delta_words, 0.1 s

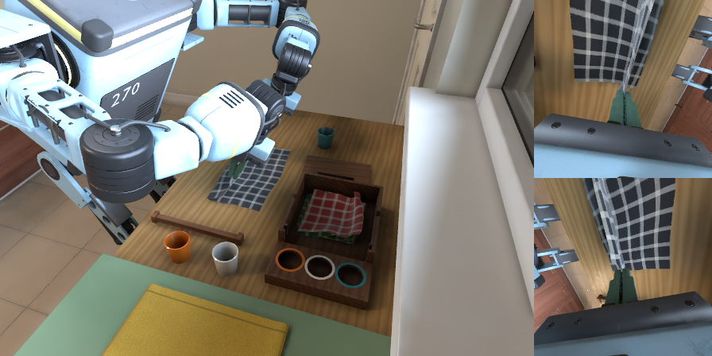R -79 524 683, -34 93 13, 88 36 -30, 2. L -4 526 912, -34 94 9, -89 -35 30, 2. Base. Camera 605, 0 62 78, 100 0 0

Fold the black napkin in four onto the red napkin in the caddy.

R right 28 down 28 near 12 tipright 1 open 2 L right 28 down 28 near 7 tipright 1 open 1
